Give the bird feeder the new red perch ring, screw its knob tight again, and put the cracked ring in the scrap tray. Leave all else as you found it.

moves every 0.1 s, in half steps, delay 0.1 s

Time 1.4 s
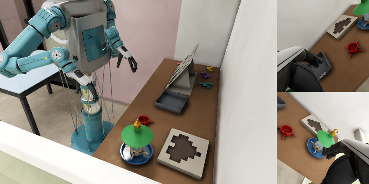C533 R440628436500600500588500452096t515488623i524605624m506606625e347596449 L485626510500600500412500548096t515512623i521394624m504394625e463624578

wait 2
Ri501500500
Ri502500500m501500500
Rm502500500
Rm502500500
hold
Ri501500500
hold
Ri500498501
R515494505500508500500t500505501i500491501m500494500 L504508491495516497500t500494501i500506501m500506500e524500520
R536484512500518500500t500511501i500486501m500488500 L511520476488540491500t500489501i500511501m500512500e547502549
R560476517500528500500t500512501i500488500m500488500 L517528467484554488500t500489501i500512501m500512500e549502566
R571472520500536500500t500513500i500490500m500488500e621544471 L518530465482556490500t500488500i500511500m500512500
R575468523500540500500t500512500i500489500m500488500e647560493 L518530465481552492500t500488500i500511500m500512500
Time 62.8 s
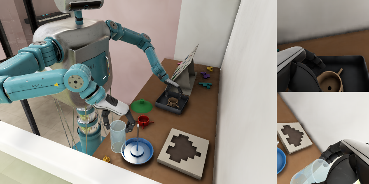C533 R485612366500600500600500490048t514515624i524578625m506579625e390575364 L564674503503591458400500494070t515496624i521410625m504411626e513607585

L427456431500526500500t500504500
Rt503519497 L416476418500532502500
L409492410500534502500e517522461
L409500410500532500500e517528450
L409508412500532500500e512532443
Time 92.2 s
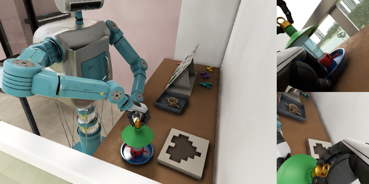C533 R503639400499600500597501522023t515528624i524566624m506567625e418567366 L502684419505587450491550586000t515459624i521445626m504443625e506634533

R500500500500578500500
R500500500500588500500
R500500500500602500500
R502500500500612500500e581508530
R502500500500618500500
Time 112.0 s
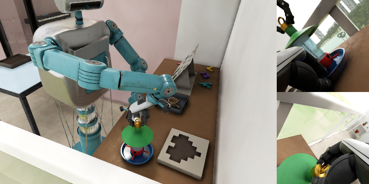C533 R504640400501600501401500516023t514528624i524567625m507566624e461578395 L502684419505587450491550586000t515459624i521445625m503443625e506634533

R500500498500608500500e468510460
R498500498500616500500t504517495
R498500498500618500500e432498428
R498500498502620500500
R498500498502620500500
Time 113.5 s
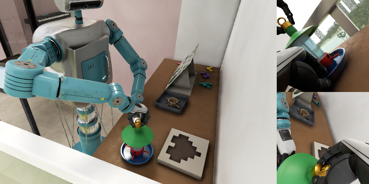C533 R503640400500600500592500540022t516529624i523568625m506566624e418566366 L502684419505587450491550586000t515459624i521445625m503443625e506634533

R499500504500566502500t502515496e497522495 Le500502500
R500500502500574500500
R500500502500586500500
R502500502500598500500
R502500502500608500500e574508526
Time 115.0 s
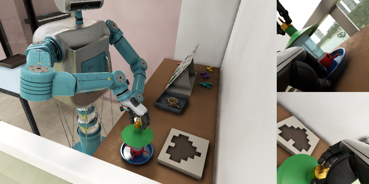C533 R503640400499600499594501466038t516521624i523574625m506573625e422571367 L502684419505587451491550586000t514459624i521445625m503443625e505634533

R500500500502418500500m501501500e471472494
R500498500502428498500t499500500
R500498498500432498500
R501500496500438498500t500502500i500499500m500499500
R502500498500458500500t500508500i500493500m500493500
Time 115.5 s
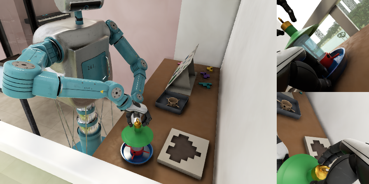C533 R503640400499600500596501529040t515519624i523574625m507574625e418567366 L502684419505587450491550586000t514459624i521445625m503443625e505634533

Rt500512500i500489500m500489500
R500500502500496500500t500502500i500498500m500499500
Rt500504499i500501500m500500499
R500500500t501511497i500498499m499498498
Rt502517495i499494498m499494498
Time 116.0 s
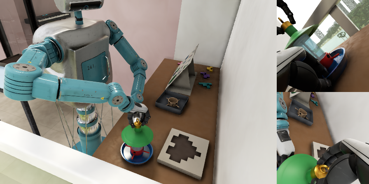C533 R503640400500600500588500547028t515525624i523569625m507568624e419569366 L502684419505587450491550586000t514459624i521445625m503443625e505634533

hold
Rt502516496i499493499m500493499
R502498502500504500500t502518495i499491498m500492498 Lt503476489i499518492m501507497
R500500502500522500500t504530489i498485496m500486495 Lt505466481i498525487m501511495
R500500502500542500500t505537484i498483494m499484493 Lt505464480
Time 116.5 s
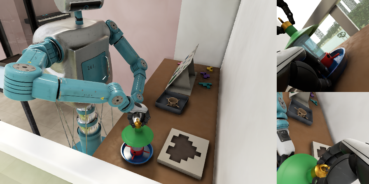C533 R503640400500600500590500544023t514528624i523566625m506566624e418568366 L502684419505587450491550586000t516459624i525446625m504444624e505634533

R500500502500552500500t506538483i498481494m499483493e498494500 Lt504463479m501511495e500498500
R500500500500552500500m499482493 Li497526486
R500500500500552500500m500482492
R500500500500556500500
R500500500500568500500
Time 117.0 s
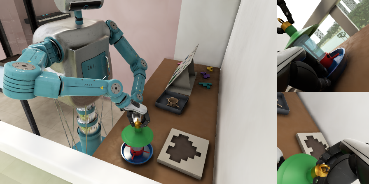C533 R503640400499600500600501495021t513529624i524565625m506565624e419568366 L502684419505587450491550586000t514459624i521445625m504444625e505634533

R500500500500580500500
R500500500500582500500e553504518
R500500500500580500500t509538482
R500500500500574500500
R500500500500566500500t512537483e557502529
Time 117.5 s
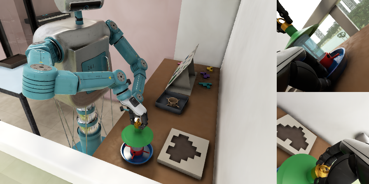C533 R503640400500600500573500432021t509529623i525564625m506566625e432571371 L502684419505587450491550586000t514459624i520445625m504444625e506634533

R500500500500558500500
R500500500500552500500t514536484i496484494
R500500500500546502500t515535485i497485495m499482492e540492525
R498500498500538502500t514534485i497487495
R498500500500532500500t514534486i498488496 Lt507464480m500512494
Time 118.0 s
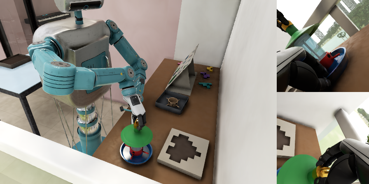C533 R503640400500600500538500407021t510529624i524562625m507567625e442570377 L502684419505587450491550586000t514458624i520445625m504443625e505634533

R500500500500526500500t514533486i497489496
R500500500500518500500t515533486
hold
hold
Rt513527490i498491497m498484494 Lt506470485i499521490m502510495
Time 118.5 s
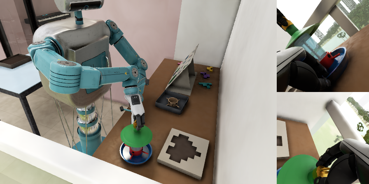C533 R503640401500600500526500403021t511529624i524562625m508567625e445571378 L502684419505587450491550586000t514459624i520446625m503443625e506634533

R498498500t505511498i499497499m499494498 Lt502488496i500508497m501504498
Rt499500500i500501500m501500500 Lt500501500i500499500m499500500
R500494498t500499500i500501500m500501500 L499496504t500501500m499499500
R500472500t500499500i500502500m500502500 L497480514t500501500i499499500m499498500
R500446500t501499500i500502500m500502500 L496460528t500502500i500499500
R497424495t501496499i500505500m500505500e484456497 L496444546t500506500i500496499m500496499e537472547
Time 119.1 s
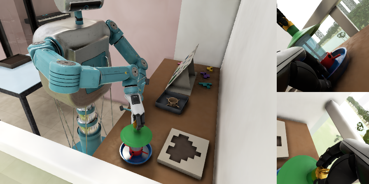C533 R503636400500600500525500403026t510526624i524565625m508570625e444568378 L501681421505587451491550586004t514461624i520443626m502440625e508632536

R489418483t503490500i500511500m500510500 L495436562t501512500i500490500m501490500e540466562
R477418456t503487500i500515500m499513500 L493430580t501512500i500489500m501490500e536462580
R464424431t503490500m499509500 L490428590t501509500m501495500e530458588
R464438433t502495500m499503500 L490436582
R472454449 L493452562i501499500
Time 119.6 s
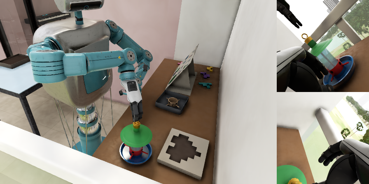C533 R499618392500600500525500403052t513514624i524579625m507583625e433559374 L500665438505587450491550586027t514474624i520432625m503431625e515624552

R486476472m500499500 L499474534
R496492489
hold
Rt501500500
hold
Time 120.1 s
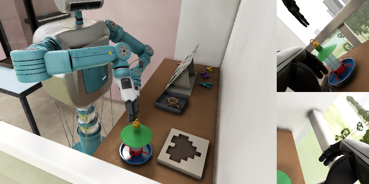C533 R495611385500600500525500403055t514512624i524581625m507582625e426557371 L499659447505587450491550586029t515475624i521431625m504431625e517620560

hold
hold
hold
hold
hold
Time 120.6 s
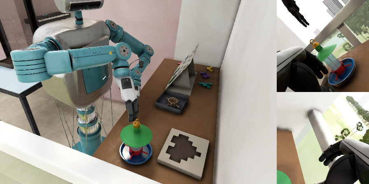C533 R495611385500600500525500403055t515512624i524581625m507582625e426557371 L499659447505587451491550586029t515475624i521431625m504431625e517620560

hold
hold
hold
hold
hold
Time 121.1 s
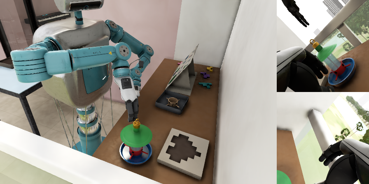C533 R495611385500600500525500403055t515512624i524581625m507582625e426557371 L499659447505587450491550586029t515475624i521431625m504431625e517620560

done
